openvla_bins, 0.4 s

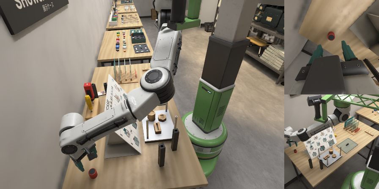R -235 289 706, 4 80 60, 55 -52 65, 64. Base. Camera 768, -4 -80 -60

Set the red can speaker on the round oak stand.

129 152 145 128 128 128 174 128 128 128
